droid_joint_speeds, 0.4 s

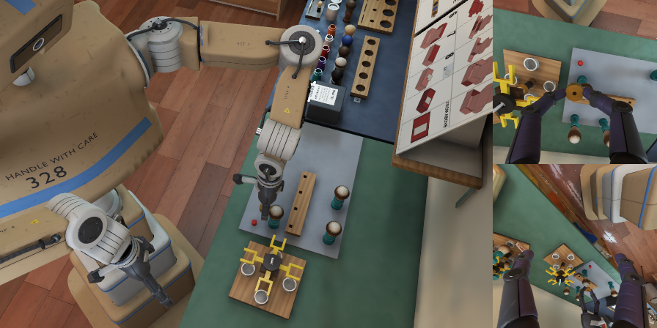R joints 114 1 -109 107 -54 10 33, 326 1 272, 6 21 -98, -97 25 0, 126, tips 0 -74 146, 0 74 147. L joints 93 51 -111 114 -71 -6 104, 332 329 159, 0 -1 -100, -67 74 0, 23, tips 0 19 146, 0 -20 146. Torso joints 619. Base. Camera 661 -63 1151, -39 38 -84, 66 75 2

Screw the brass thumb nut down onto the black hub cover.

[0.01, 0.00, 0.01, 0.00, 0.00, 0.00, 0.01, 0.00, 0.000, 0.000, 0.000, 0.000, 0.000, 0.000, 0.30, -0.52, -0.12, -0.50, 0.04, 0.41, 1.24, 0.94, 0.000, 0.000, 0.000, 0.000, 0.000, 0.000, -0.003, 0.000, 0.000, 0.000]
